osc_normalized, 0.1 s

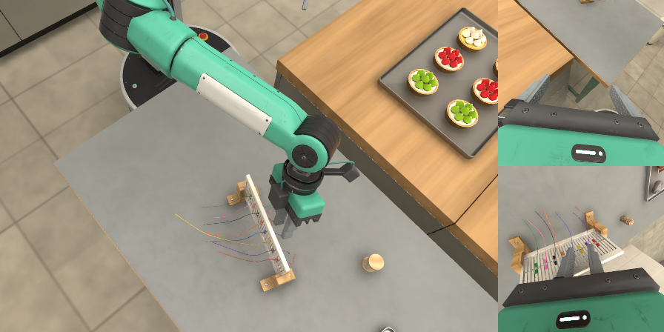R 850 -410 135, 22 -37 -90, 86 -37 36, 24. L 451 27 135, 39 -65 -65, -84 -55 4, 110. Camera 883 -610 828, -22 32 -92, 72 70 7

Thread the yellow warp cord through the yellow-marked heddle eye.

[0.007, -0.017, -0.046, 0.004, -0.012, -0.001, 0.57, 0.000, 0.000, 0.000, 0.000, 0.000, 0.000, -1.00]
